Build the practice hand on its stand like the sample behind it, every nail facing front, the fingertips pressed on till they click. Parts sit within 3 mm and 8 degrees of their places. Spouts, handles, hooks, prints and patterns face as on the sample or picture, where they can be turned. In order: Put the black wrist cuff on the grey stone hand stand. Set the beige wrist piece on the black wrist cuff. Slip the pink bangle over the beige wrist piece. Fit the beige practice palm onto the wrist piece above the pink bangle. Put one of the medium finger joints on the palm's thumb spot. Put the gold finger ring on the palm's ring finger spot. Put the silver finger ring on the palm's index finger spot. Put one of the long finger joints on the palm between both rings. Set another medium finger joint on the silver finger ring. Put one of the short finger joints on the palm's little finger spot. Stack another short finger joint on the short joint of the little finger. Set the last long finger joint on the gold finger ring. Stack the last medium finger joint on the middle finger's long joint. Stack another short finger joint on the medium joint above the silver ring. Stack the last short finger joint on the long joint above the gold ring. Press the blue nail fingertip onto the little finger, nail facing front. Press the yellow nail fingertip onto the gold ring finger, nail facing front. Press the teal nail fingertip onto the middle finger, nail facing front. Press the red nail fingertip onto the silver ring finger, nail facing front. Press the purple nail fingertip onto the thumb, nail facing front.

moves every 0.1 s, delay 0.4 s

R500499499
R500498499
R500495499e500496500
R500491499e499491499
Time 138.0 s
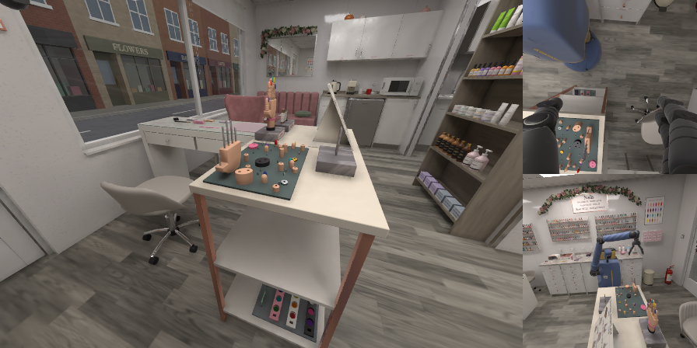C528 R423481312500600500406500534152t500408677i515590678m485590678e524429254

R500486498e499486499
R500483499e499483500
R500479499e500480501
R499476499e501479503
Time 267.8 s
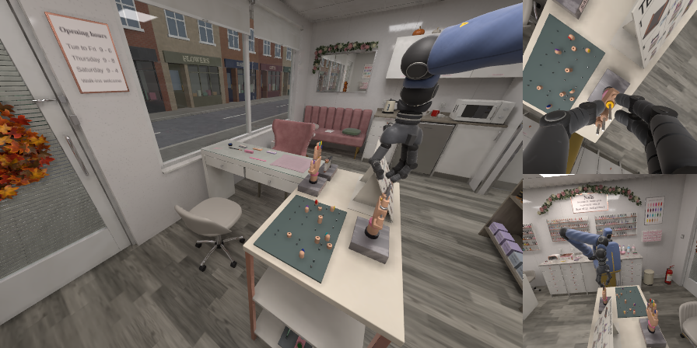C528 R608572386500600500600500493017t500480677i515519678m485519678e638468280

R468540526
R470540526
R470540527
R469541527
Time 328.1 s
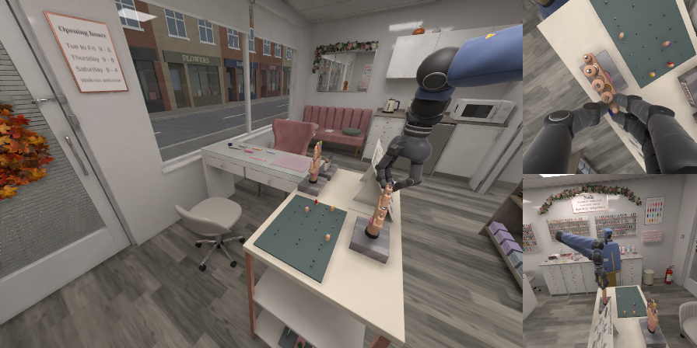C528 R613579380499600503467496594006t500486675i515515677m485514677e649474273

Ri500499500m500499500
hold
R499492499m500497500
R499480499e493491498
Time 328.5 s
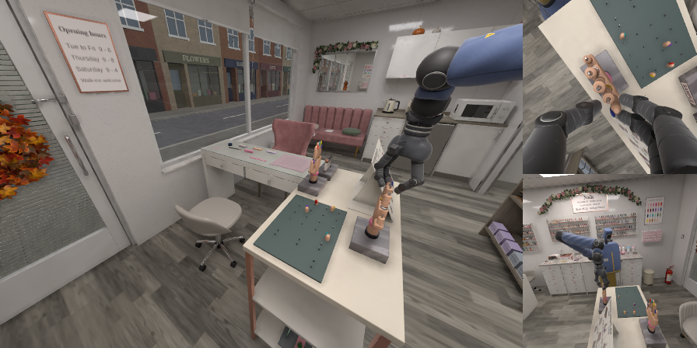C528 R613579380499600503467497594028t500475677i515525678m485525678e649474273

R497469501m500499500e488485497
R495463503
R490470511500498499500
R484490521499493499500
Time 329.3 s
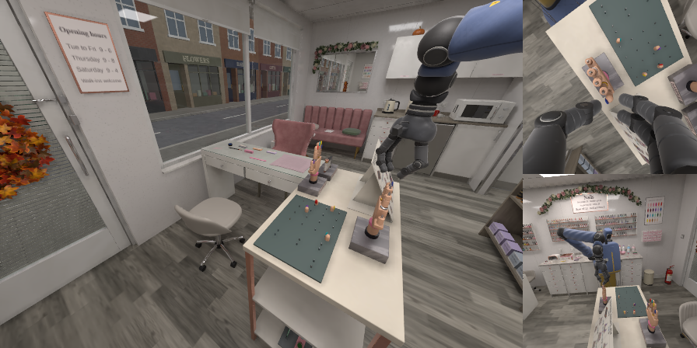C528 R611565383499600503465497594027t500475677i515524678m485524678e643467273

R474536534500481500500t500500501i500499500m500499500e478519541
R475537535500481500500t500506499i500495499m500495499e478522541
R476539534500482499500t500495503i500504502m500504502e485533542
R478542530501482499500t500495502
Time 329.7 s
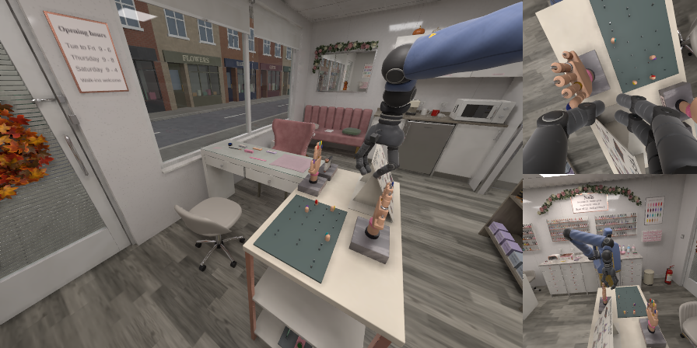C528 R601576398500600501445499584017t500480675i515520677m485519677e633470288

R483547524501486500500
R487551517501493500500
R492549509m500501500e508542522
R496545502e513541517
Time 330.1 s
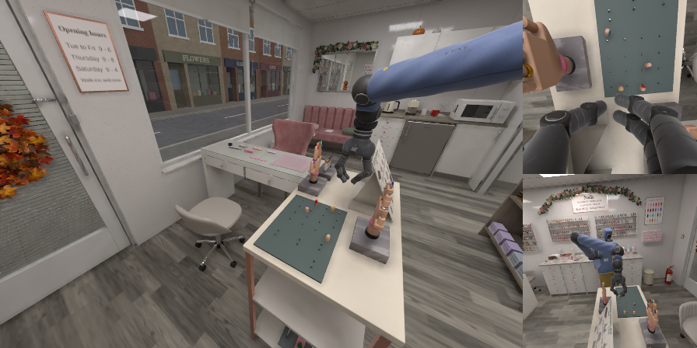C528 R592592412500600500425500566014t500482676i515518677m485518677e624479305

R500536499
R499525499
R498514499
R498506499
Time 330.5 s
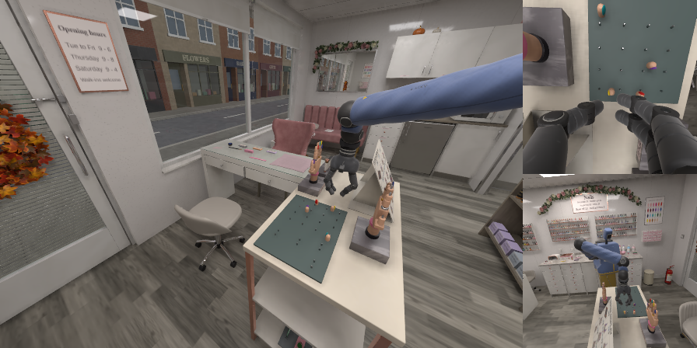C528 R588613418500600500419500559020t500478677i515521678m485520678e622493317

hold
hold
hold
R499511499500499500500
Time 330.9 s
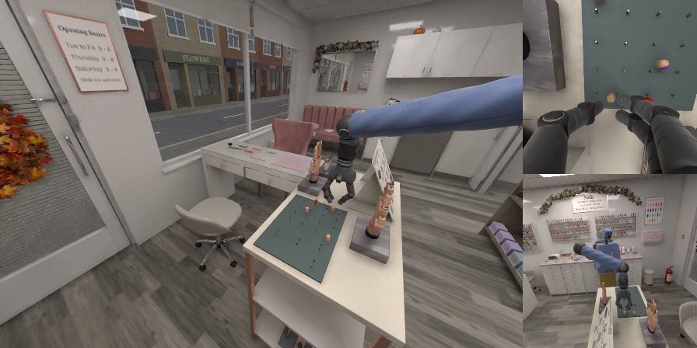C528 R587623418500600500419500559020t500478677i515521678m485521678e625501319

R499522499499498500500
R499525499
R499519500t500504500i500495500m500495500e499512507
R499511499t500505500
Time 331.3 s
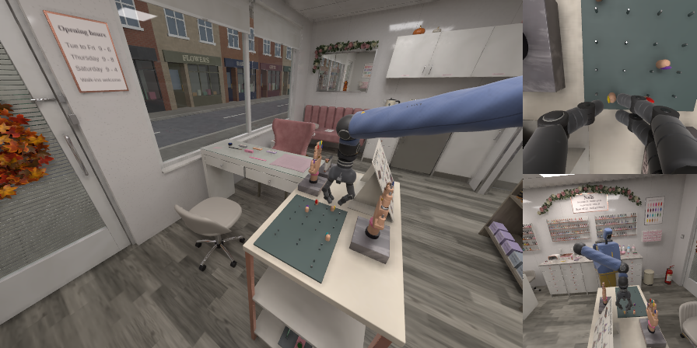C528 R587624418500600500419500559020t500478677i515521678m485521678e626502319

R499504498t500505500i500494500m500495500
R498500499t500505500i500494500m500494500
Rt500505500i500494500m500495500
Rt500501500i500499500m500499500
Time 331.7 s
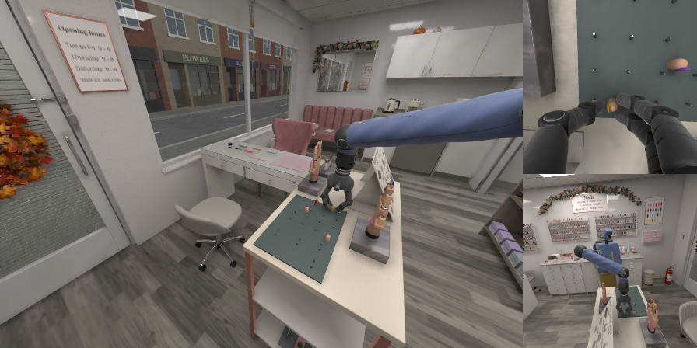C528 R587634418500600499418500557016t500480677i515519678m485519678e626507322

Rt500503498i500497498m500498498
hold
Rt500505499i500495499m500496499
R499497499i500496499m500497500
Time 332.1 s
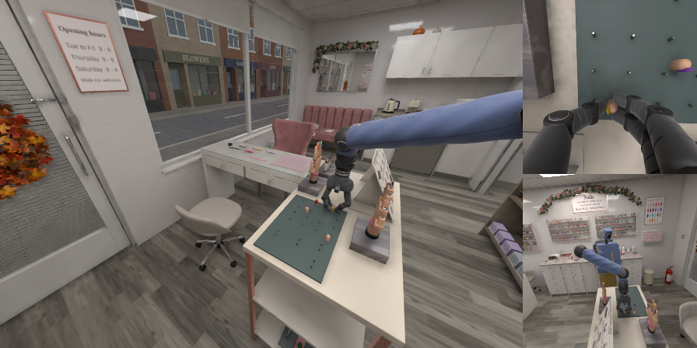C528 R587634418500600499418500557008t500484677i515514679m485514679e626508322

R499487499
R499475499
R499460500
R499451499e492476492
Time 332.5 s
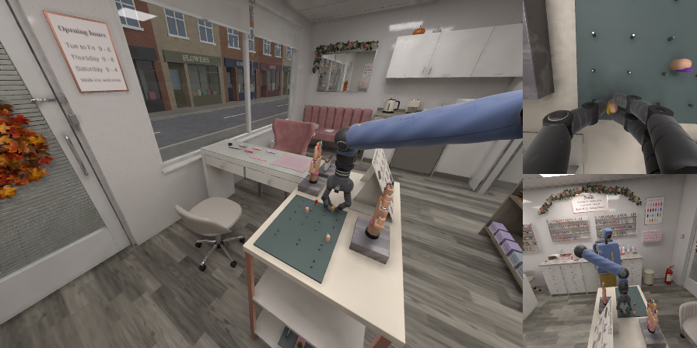C528 R587634418500600499418500557007t500484677i515514679m485514678e626508322

R498445499e489472491
R499445498e489473491
R501445496e491474489
R504447491e495474486
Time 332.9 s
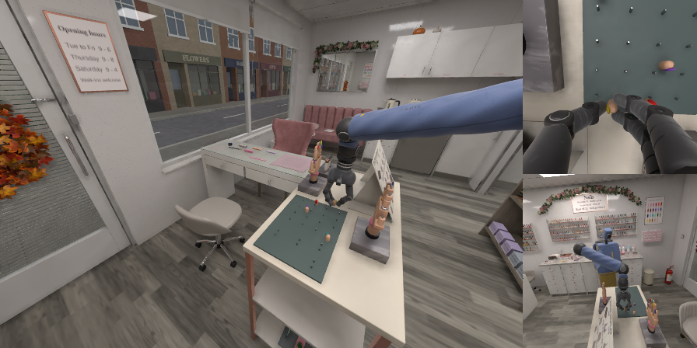C528 R587623418500600500418500557007t500484677i515514679m485514679e626503320

R509453481500501500500e504476480
R514457472500502499500
R518464465500504499500
R519468461499504500500
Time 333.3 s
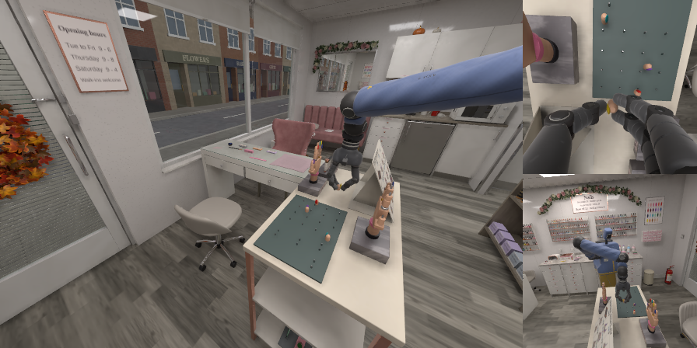C528 R588600417500600500418500557007t500484677i515514679m485514679e623490314

R520471459499504500500
R521472458499504500500e524486463
R521473459499504500500e516479460
R520474460499504500500e510476459
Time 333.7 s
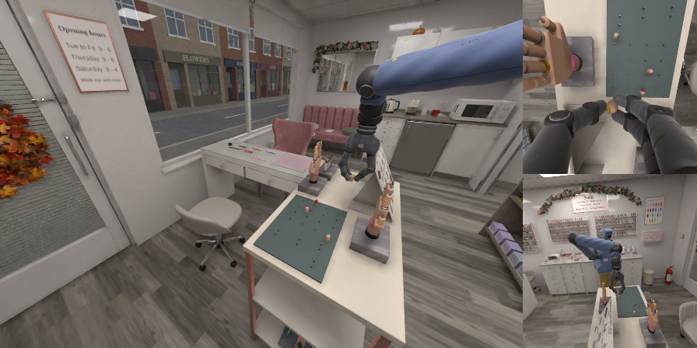C528 R596582403500600501421500561007t500484677i515514679m485514679e631478299

R517477464499504500500e509482465
R514482470e511491473
R510490480499502500500
R506497488
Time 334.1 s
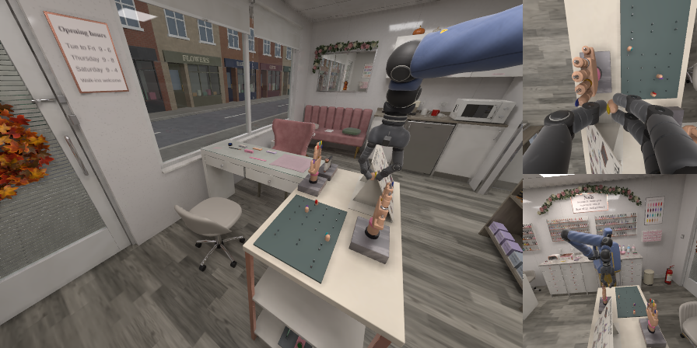C528 R604573388500600501424500565007t500484677i515514679m485514679e638472285

R501500495
R499501498
hold
R498500499
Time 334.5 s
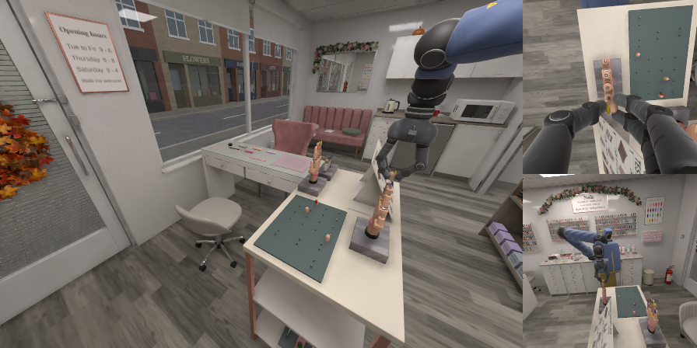C528 R610567378500600501426499568007t500484677i515514679m485514679e642467273

hold
hold
hold
R499499498
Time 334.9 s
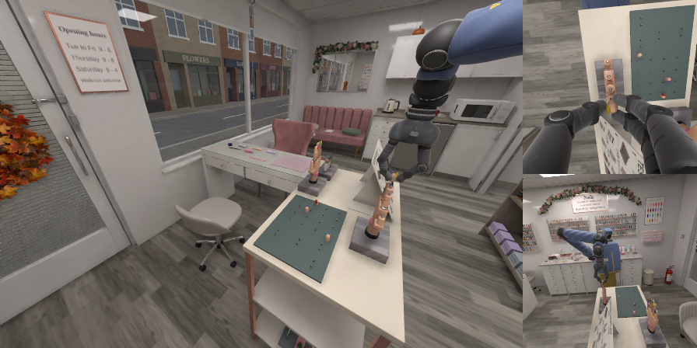C528 R610568377500600500426500568007t500484677i515514679m485514679e643467272

R499501497500501499500
R499502497
R498503498500501500500
R498504499
R498504499
R498502499
hold
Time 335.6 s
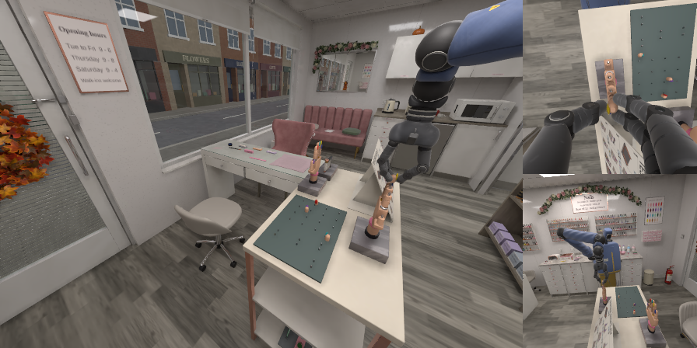C528 R610568376501600500427500568007t500484677i515514679m485514679e643467271

hold
R499500499502500501500t500510496i500492497m500493497
R499500499503500502500t500517492i500486495m500487495
R499501499502500502500t500524488i500480492m500482492
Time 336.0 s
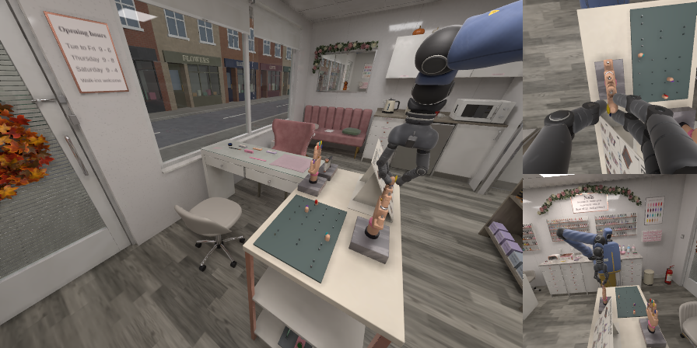C528 R610570376500600500427500569007t500484677i515514679m485514679e644468272

R499502499i500480491m500482492
R498504499t500522489
R498505499
R498506499
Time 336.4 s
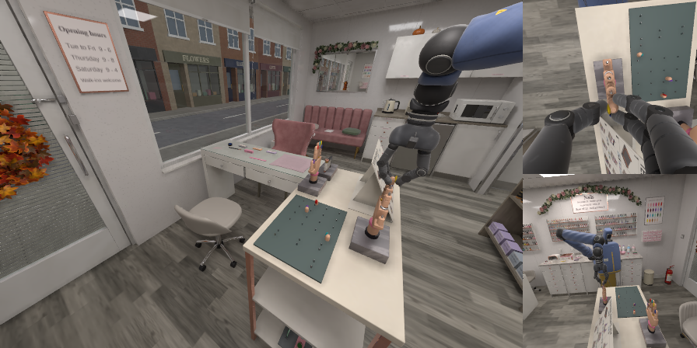C528 R610571376499600502427498569005t500486677i515514679m485513678e647469270

R498508499
R498509499
R499510499
R499509499e501504503
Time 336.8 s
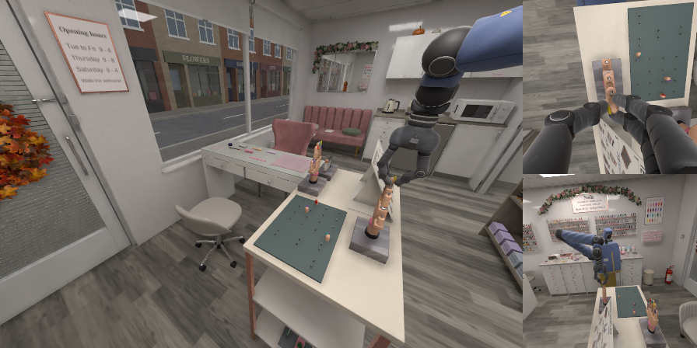C528 R610571376498600503427496569003t500487676i515513678m485512678e648471270

R498511498e501504503
hold
hold
hold
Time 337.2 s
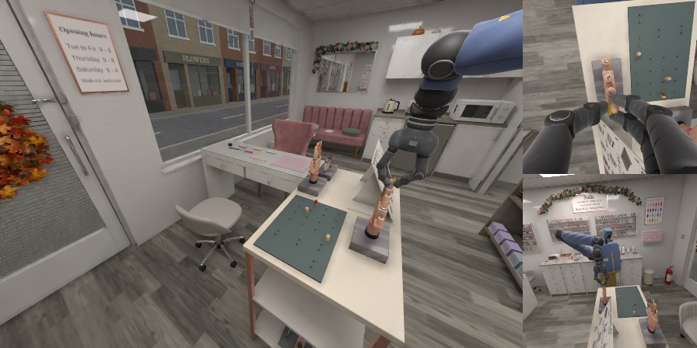C528 R610573377498600503427496569002t500487676i515512678m485512678e649472270

hold
R499505497
R499500496t500520490i500482493
R499498496t500513493i500489495m500489495
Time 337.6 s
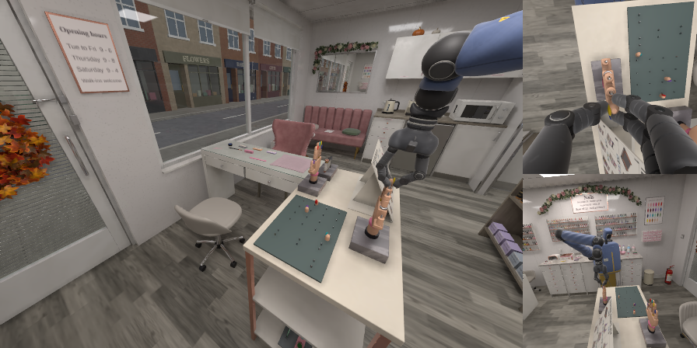C528 R610573377497600503427496569002t500487676i515512677m485512678e649471270

R499497497t500499499i500501499m500502499
R498497497t500489501i500510500m500510500
Rt500488501i500511500m500511500
R498497499i500511501m500511501
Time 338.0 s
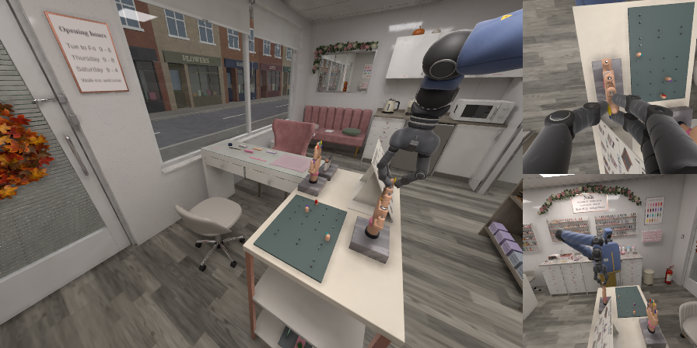C528 R610573376497600503427496569003t500487676i515513678m485512678e648471270

Ri500507501m500508501
Rt500499500i500504500
Rt500501500i500499500m500500501
Rt500501500m500497500
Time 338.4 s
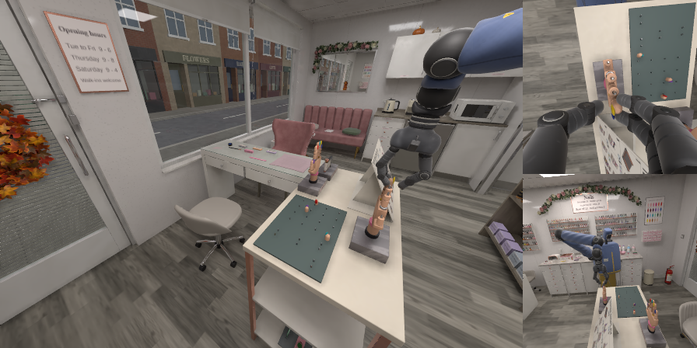C528 R610572375498600503427497569022t500477676i515522678m485521678e648471269

R498497499i500497500
R498486499
R497474499
R491469499500498500500e489487498
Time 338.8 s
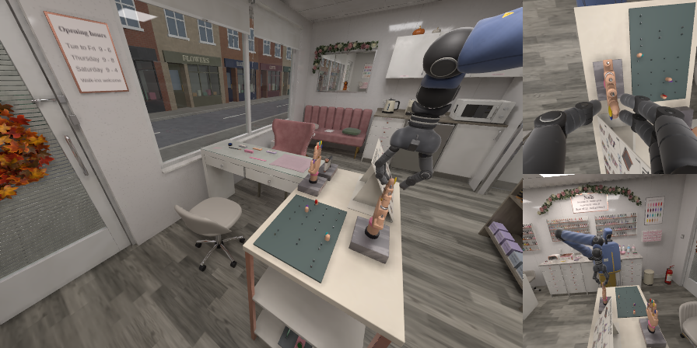C528 R610572375498600503427497569029t500475677i515526678m485526679e648470269

R485473500500495500500m500499500e486486500
R481485500500482500500t500505499i500496499m500495499e487489503
R479496500500467500500t500502500i500498500m500497500e489492504
R479504500500460500500t500507498i500494498m500494498e490495506
